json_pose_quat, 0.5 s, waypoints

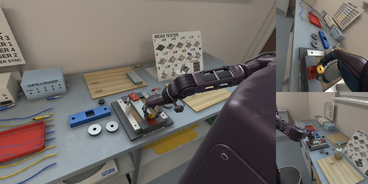R 415 -114 72, 0 0 -100, 68 73 0, 22, tips 13 21 105, 20 55 106, 5 55 106, -8 34 55, -18 33 50. Base. Camera 82 148 514, 69 -39 -61, -44 -90 7
{"arm": {"position": [0.415, -0.114, 0.072], "rotation": [0.000, 0.368, 0.930, 0.000], "gripper": 0.022, "thumb": [0.013, 0.021, 0.105], "index": [0.020, 0.055, 0.106], "middle": [0.005, 0.055, 0.106], "ring": [-0.008, 0.034, 0.055], "little": [-0.018, 0.033, 0.050]}, "base": [0.000, 0.000, 0.000]}

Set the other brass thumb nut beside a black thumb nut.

{"arm": {"position": [0.415, -0.114, 0.071], "rotation": [0.000, 0.335, 0.942, 0.000], "gripper": 0.004, "thumb": [0.015, 0.042, 0.098], "index": [0.018, 0.043, 0.102], "middle": [0.005, 0.044, 0.101], "ring": [-0.008, 0.034, 0.051], "little": [-0.017, 0.033, 0.046]}}
